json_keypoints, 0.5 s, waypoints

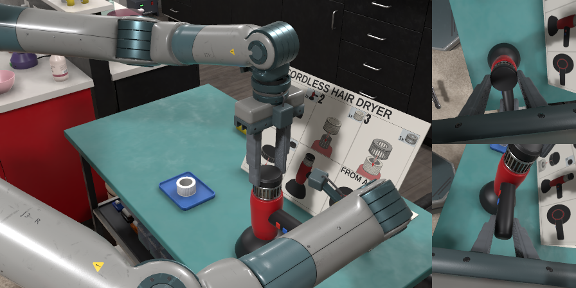R 701 -266 125, -4 64 -77, 93 30 20, 34. L 664 -151 214, 0 0 -100, 95 31 0, 55. Base. Camera 344 -876 770, 24 81 -53, 95 -30 -3
{"right": {"points": [705.8, -342.2, 217.7, 676.2, -274.0, 119.8, 726.2, -257.6, 130.8]}, "left": {"points": [663.8, -151.2, 334.1, 699.2, -139.2, 214.1, 628.3, -162.4, 214.1]}, "base": [0.0, 0.0, 0.000]}

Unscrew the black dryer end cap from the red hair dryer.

{"right": {"points": [705.5, -342.2, 217.6, 681.0, -272.6, 120.4, 721.8, -259.4, 129.5]}, "left": {"points": [663.1, -151.9, 333.3, 707.2, -147.5, 213.3, 618.9, -155.3, 213.3]}, "base": [-0.5, -0.2, 0.000]}
